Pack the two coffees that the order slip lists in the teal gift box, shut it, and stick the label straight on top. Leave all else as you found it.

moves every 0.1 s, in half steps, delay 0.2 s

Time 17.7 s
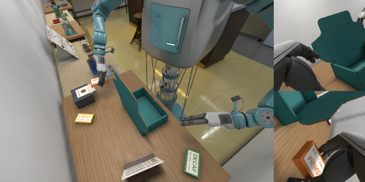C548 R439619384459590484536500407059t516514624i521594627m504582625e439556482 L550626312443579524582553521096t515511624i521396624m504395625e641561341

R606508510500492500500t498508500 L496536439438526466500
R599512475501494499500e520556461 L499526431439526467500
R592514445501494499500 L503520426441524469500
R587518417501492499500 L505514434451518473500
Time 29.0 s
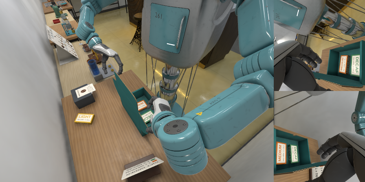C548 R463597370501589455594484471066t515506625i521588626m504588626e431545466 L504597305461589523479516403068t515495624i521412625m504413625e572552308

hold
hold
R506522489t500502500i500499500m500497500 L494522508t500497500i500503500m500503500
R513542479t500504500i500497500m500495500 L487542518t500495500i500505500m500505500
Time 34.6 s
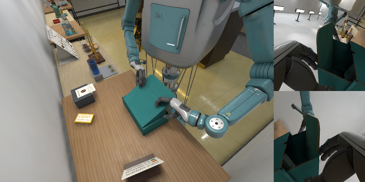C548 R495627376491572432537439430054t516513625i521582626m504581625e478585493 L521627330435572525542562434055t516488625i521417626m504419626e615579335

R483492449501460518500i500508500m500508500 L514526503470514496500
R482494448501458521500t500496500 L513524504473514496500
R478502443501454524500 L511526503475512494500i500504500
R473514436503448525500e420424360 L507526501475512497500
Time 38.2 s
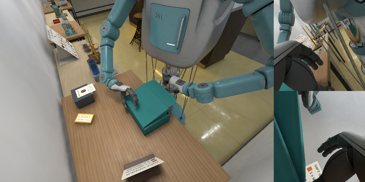C548 R482633345531559425568431474080t515499624i521594625m504594626e454575438 L540632372485589543564542436054t516487624i522419626m504419626e626574336

R508500500 L490504496500498500500
R513500499500498500500 L480506489500496500500
L472508483499496501500
R503500500 L469506483497496506500
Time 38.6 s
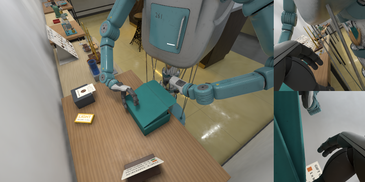C548 R483633345531559425568431474080t515499624i521594625m504594626e454575438 L540632372485588545565543437054t516487624i522419626m504419626e625574336

L468508481494496508500
Rt502500500 L462508479491492514500
L459508476490490516500
Rt507503501 L459508476489488517500m498498500
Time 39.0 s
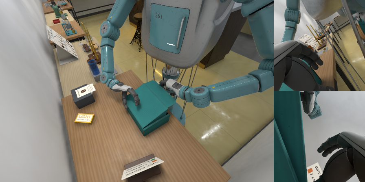C548 R484633344531559425568432474081t512498624i521594625m504594626e455575438 L534634368481588543565545438053t516487624i521419626m505420626e621577337

Rt508504501 L461514477491486514500
Rt509505501 L465520481494482511500
Rt510505502 L468520484499480507500m497498500
R507502501500498500500t510505501 L475518489500482506500
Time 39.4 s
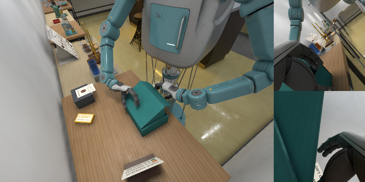C548 R483633344531559425569432475083t510496623i521594625m504594626e454575438 L526636364468588536564548440053t516487624i521419626m505420625e619580339

R510506504503490511500 L484512493500488503500m498497500
R513508504504484524500t508504501 L493504496500494500500
R516510504505480531500
R517512506508480534500
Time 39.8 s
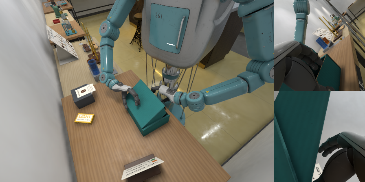C548 R484633345531560427572435477079t515500624i521594625m504594626e454574437 L520639362460586532568551447053t516487624i522419626m503419625e618583343

R517514506508482537500 L501498499
R516516504508484537500t503502500 L506496500
R516518504507488535500t502501500 L517490497
R514518506507492533500t500501500 L527484493m499497500
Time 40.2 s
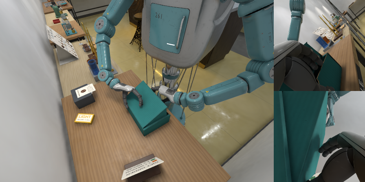C548 R486635345525570433588455485079t519501625i519595625m504594626e449568434 L521640362461586531568550447054t516487624i522419626m504419625e618583343

R513518504506494528500i504498501 L531482480
R507514501504496524500t499501500 L533484473
R504510501503498520500t498500500i504498501 L531488469m501500500
R501508501501498516500t498500500i504498501 L526490472m501502500
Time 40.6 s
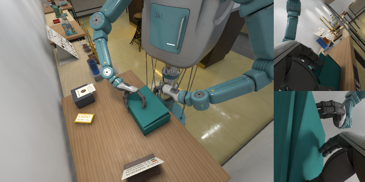C548 R488637346513577437596475489079t519500625i519595625m504594626e446562431 L526637360460586531568550447054t516487624i522419626m503417625e623580342

R501508501501498510500t497499500 L517494483
R500502503i504497500
R493482507501500496500
R483458511500500489500
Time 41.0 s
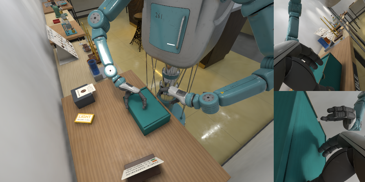C548 R488638346506578438598485490079t517500625i520595626m504594626e445559429 L531635355461586531568550447054t516488624i521419626m504418625e626576340

R477440514499500490500i499500500
R482444518i498502500
R490464513i497502500
hold
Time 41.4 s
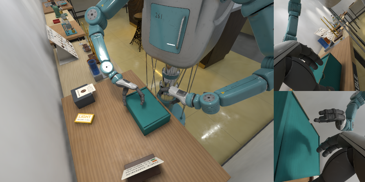C548 R485631348510578438597480490079t515500625i524592626m504594626e441555433 L531635355461586531568550447054t516488624i522419626m504418625e626576340

hold
hold
R503488480486504506500t500504500i500495500m500495500 Lt500494500i500506500m500506500
R509474458469510514500t500509500i500490500m500489500 L497498497499502501500t500489500i500511500m500511500
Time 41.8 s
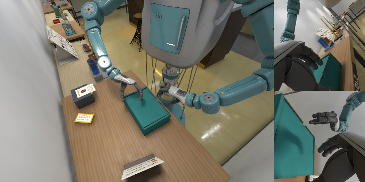C548 R484626350510578438597480490080t515500625i521594626m504594626e438551435 L531635355461586531568550447054t516488624i522419626m504418625e626576340

R509460438453516524500t500510500i500489500m500488500 L485492482489508503500t500499500i500501500m500502500
R503450426445520532500t500510500i500490500m500494500 L469484463477514503500t500495499i499503499m500501499e470500473
R483446432447528541500t500502500i500496500m500495500 L452474446467520504500t499500500i500503500m500502500e456498462
R462448445456534546500t500502500i500497500 L442470436460524505500t500496500m500505500e445498453
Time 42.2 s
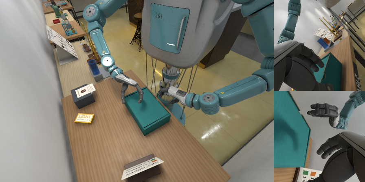C548 R485621341499564423598487487064t516507625i521586626m504585626e440555437 L530634353460587530567549444039t516481624i522427626m504426625e625576339

R438456469469540554500t500502500 L441468432458528505500t500497500i500504500
R422466490481542558500i500497500e492486497 L442468430458528505500t500496500m500504500
R408478515500540559500t499500500i500499500e482464493 L442468430458526505500i500503500m500501500
R402494538514538557500t500500499i500499500e476452490 L444470435460526505500t500499500i500501500m500502500
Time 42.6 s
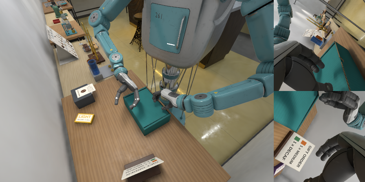C548 R476609329463532412593512465055t516511625i521581626m504581626e442561439 L519629340461591512554533422035t515479624i521429626m504428625e614575330

R402508560527532552500t500501500i500501500 L451472445466522505500t500499500i500501500
R408520574537528548500 L463480457473516504500t500495499i500503499m500503499
R418528587545522543500t500501500 L480490477484510501500t500499500i500501500m501500500
R429532596551514534500e479452507 Li500499500m500499500
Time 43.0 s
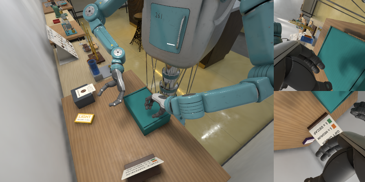C548 R456606337433515427569549447053t515512624i521580626m504581626e438552437 L507622326458590494537511408031t515477624i521431625m504430625e601573322

R437536601554508526500e479450513 L500498500m500499501
R446540607555504522500e482454515
R456540614555500516500e486472528
R465540616557498512500e486490548
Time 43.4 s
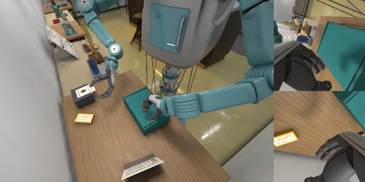C548 R439613357422518441546581464052t515513624i521580626m504581626e433543440 L505621322457590489532504405029t515475624i521431625m504431625e598572320

R474538616555494505500e488500557
R481536609554490500500e491500554
R487528586541492499500e494498540
R493520561530494499500e498502527
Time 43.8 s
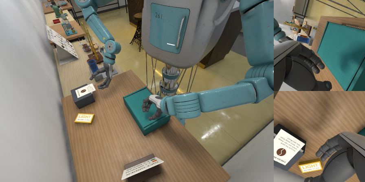C548 R432622381421532448538593500052t515513624i521580626m504581626e430539449 L505621322457590489533505406030t515475624i521431625m504431626e598572321

R497510531
R499504510506500500500
hold
hold
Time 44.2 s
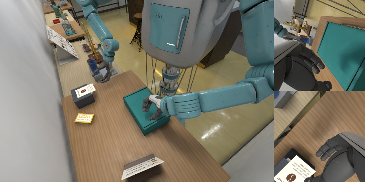C548 R430626395423544453538590523052t515513624i521580626m504581626e429539456 L505621322457590489533505406030t515475624i521431625m504431626e598572321

hold
R493522496t500505500i500495500m500494500
R486544491
R480554489i500495500m500494500
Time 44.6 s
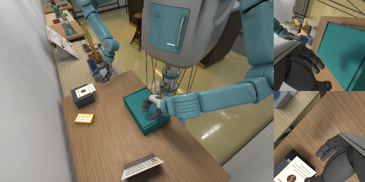C548 R430626395423544454538590523052t515513624i521580626m504581626e429539455 L505621322457590489533505406030t515475624i521431625m504431626e598572321

R476550484t500504500i500494500m500494500
R473534481t500504500i500494500m500494500
R470516481t500504500i500494500m500494500
R468504481t499504500i500494500m500494500
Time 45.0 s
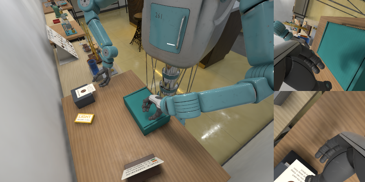C548 R426636393423544454538590523041t516518624i521574626m504574626e431544452 L505621322457590489533505406030t515475624i521431625m504431626e598572321

R468500481t499504500i500494500m500494500
R480500489t500504500i500494500m500494500
R493500496t500505500i500494500m500494500
Rt500505500i500494500m500494500
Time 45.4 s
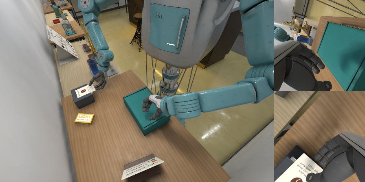C548 R419638389423544454538590523029t515522625i521567626m504566626e432545449 L505621322457590489533505406030t515475624i521431625m504431626e598572321

Rt500505500i500494500m500494500
Rt500505500i500493500m500494500
Rt500505500i500493500m500494500
Rt500506500i500493500m500494500
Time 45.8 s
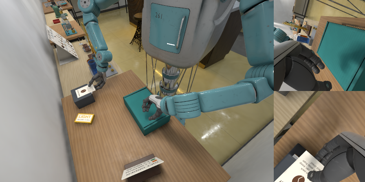C548 R418638388423544454538590523017t515528625i521560626m504559626e432545449 L505621322457590489533505406030t515475624i521431625m504431626e598572321

Rt500506500i500494499m500495499
Rt500506500i500496499
Rt500506499
Rt500506500
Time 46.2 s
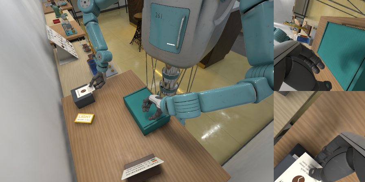C548 R418638388423544454538590523003t515534625i521552626m504552626e432545449 L505621322457590489533505406030t515475624i521431625m504431626e598572321

Rt500503499i500497499
Rt500506498i500494498m500498499
Rt501510496i499492497m500495498
hold
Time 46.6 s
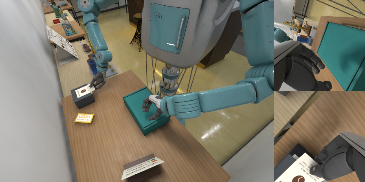C548 R418638388423544454538590523000t515538625i521551626m504551625e432545449 L505621322457590489533505406030t515475624i521431625m504431626e598572321

Rt501511496i499493497
R506490503
R513470507
R520448511
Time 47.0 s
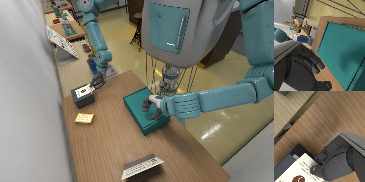C548 R418638388423544454538590523000t515538624i521549625m504550625e432545449 L505621322457590489533505406030t515475624i521431625m504431626e598572321

R523426514
R528418511
R537420506e489454514
R555438493
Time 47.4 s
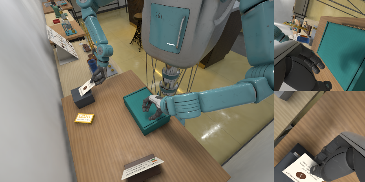C548 R422628390423544454538590523000t515538624i521549625m504550625e430539453 L505621323457590489533505406030t515475624i521431625m504431626e598572321

R578462476501502499500
R596484461503502497500
R608496452
R611500450500502497500
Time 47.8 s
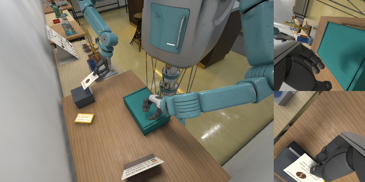C548 R433615389423545454538589523000t515538624i521549625m504550625e429533451 L505621323457590489533505406030t515475624i521431625m504431626e598572321

R611500450501502496500
R611500450e553528403
R612500451501500496500e561528406
R612502451e568530413
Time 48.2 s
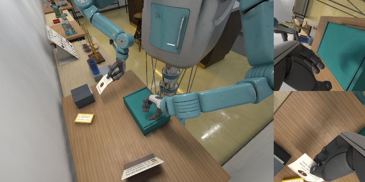C548 R456615379424547455540588524000t515538624i521549625m504550625e435540432 L505621322457590489533505406030t515475624i521431625m504431626e598572320

R609502451501500496500
R611500450
R612500451501502499500e589548442
R612500451501502499500e598572465
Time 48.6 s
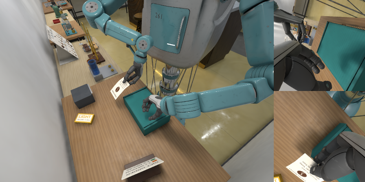C548 R480615369425549456543587525000t515538624i521549625m504550625e450546413 L505621322457590489533505406030t515475624i521431625m504431626e598572320

R611500453501500496500e606584482
R592510459e599574495
R561528471499500499500e579562506
R530546482500500500500e554554520
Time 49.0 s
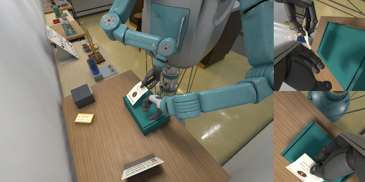C548 R504615358425551458545586526000t515538624i521549625m504550625e470559404 L505621322457590489533505406030t515475624i521431625m504431626e598572321

R509556492e535550530
R497556497e524544533
R494548500e518536530
R496534499e513524521
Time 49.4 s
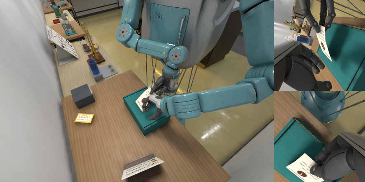C548 R512623354425552459545585526000t515538624i521549625m504550625e484571407 L505621322457590489533505406030t515475624i521431625m504431626e598572321

hold
R500504500
hold
hold
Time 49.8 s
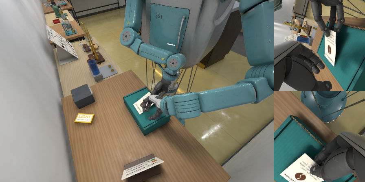C548 R511631354425552458545585526000t515538624i521549625m504550625e487576411 L505621322457590489533505406030t515475624i521431625m504431626e598572320

L489510523
L474520548
L463526568
L459528575
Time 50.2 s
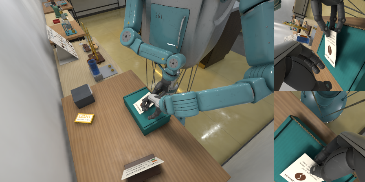C548 R511631354425552458545585526000t515538624i521549625m504550625e487576411 L503622326457590490533505406030t515475624i521431625m504431626e598573321

Rt501510497m501496498 L461532572
L469536559
L481540535
L493542513
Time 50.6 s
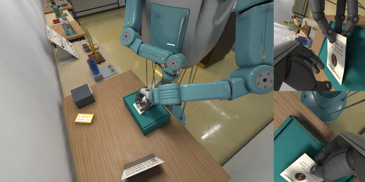C548 R511631354425552458545585526000t515538624i521549625m504549625e487576411 L495628340457590489533505406030t515475624i521431625m504431626e591579326

L500536503
L501524501
L500512500
L501510499
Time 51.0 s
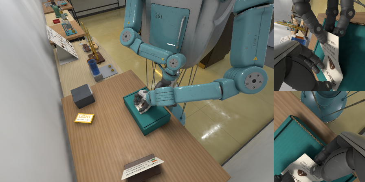C548 R511631354425552458545585526000t515538624i521549625m504549625e487576411 L493636343457590490533505406029t515475624i521432625m504431626e588582330

hold
Li500499501
hold
Rt500505499i500497499m500498499 Lt501501501i500498501
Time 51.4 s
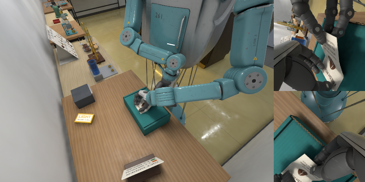C548 R511631354425552458545585526000t515538624i521549625m504549625e487576411 L493636343456589489533505406029t515475624i521432625m504431626e588582330

Rt500499500i500499500m500499500
Ri500501500m500501500 Li501497501
Rt500499500i500502500m500502500
Rt500498500i500503500m500503500
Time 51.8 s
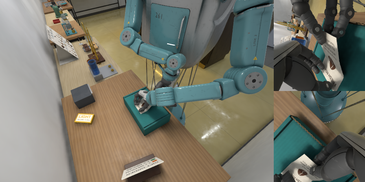C548 R512631354425552458545585526000t515536625i521549625m504550625e487576411 L493636344456589490533505406029t515475624i521432625m504431626e589582330

Rt500498499i500508501m500504500
Rt500493499i501516500m500511500
Ri500517498 Li501497500
Rt500496500i500517496 Li501496500
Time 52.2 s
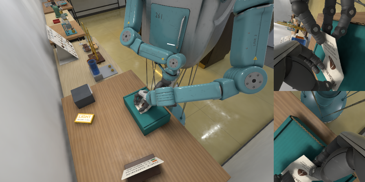C548 R512631354425552458545585526002t515534624i521549625m504553625e487576411 L493636343456589489533505406029t515475625i521432626m504431626e588582330

Rt500501500i500510498 Lt501502500
Ri500501501m500501500
Ri500495502m500501500
Ri500494502
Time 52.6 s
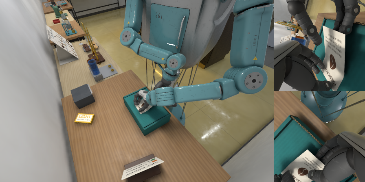C548 R511631354425552458545586526020t515530624i521568623m504562625e487576411 L493636343456589489533505406029t515475624i521431625m504431626e589582330

Li500497501
L501500499500500494500
L501484499501500487500t501503500
Rm500499500 L503476503503500483500t501502500
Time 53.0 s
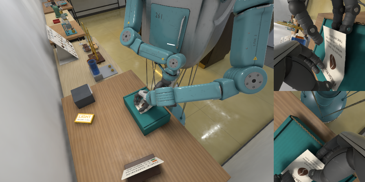C548 R512631354425552458545585526017t515531624i521563626m504563625e487576411 L493636343457589489533505406030t515475624i521431625m504431626e588582330

L507482504503500486500t500499500i500501500
L513494507501502487500i500502500
R499502499e504506507 L513498507501502487500
R497504497e507510510 L510506507503500486500t499499500
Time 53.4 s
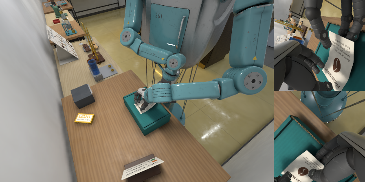C548 R511631354425552458545585526016t515531624i521562626m504562625e487576411 L495633344466594491533503406032t516477624i521429626m504431626e586580328

R496504499e507510510 L507522504503500486500
Re504506507 L504528501503500489500
L501524501
L500518500
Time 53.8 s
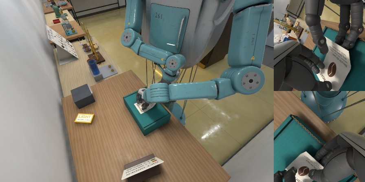C548 R511631353425552458545585526016t515531624i521562626m504562625e488578413 L497636345476597493533501406030t515476624i521430626m504431626e584580328

R500502500i500500499 Li500499500
hold
hold
hold
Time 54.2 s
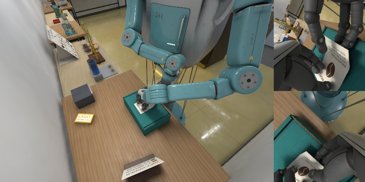C548 R511631354425552458545586526016t515531624i521562625m504562625e488578413 L497636346476597494533502406030t515476624i521431625m504431626e582580328

Ri500501501 Lt501500500
R499500499500500497500
R499498499504500490500 Li501498501
R497498497510500482500
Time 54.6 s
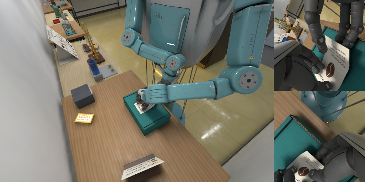C548 R511631354425552458545585526016t515531624i521562625m504562625e488578413 L497636346476597493533502406030t515476624i521431625m504431626e582580328

R497498497513500479500
R499498499513500476500e482492496
R500500500513500476500e476484490
R500500500513500476500e475480489
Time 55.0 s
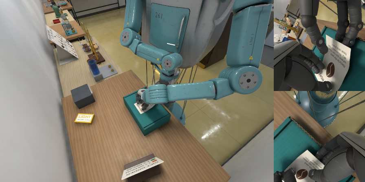C548 R511631354433564462556577532016t515531624i521562625m504562625e486578414 L497636346476597494533502406030t515476624i521432625m504431626e582580328

R501500499514500477500e477480489 Lt501500501
R503500500514500477500i501500500e477482489 Li500497501
R504498501513500476500e479482490
R501500501511500477500e479482493
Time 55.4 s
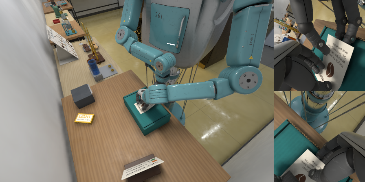C548 R512632354445578469568563538016t515531624i521562625m504562625e481574411 L497636346476597494533502406030t515476624i521431625m504431626e582580328

R503500500509500486500i499500500 L503518500
R506502503i499500500e493490493
R507500504 Lt501501500
R506500503
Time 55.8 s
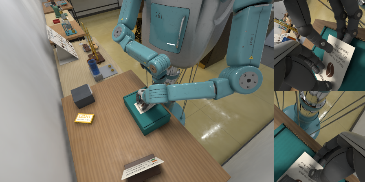C548 R513632355455586475575551542016t515531624i521562626m504562625e478571410 L497636346476597493533501406029t515475625i521431625m504431626e583580328

R503500503
Li501496501
hold
hold
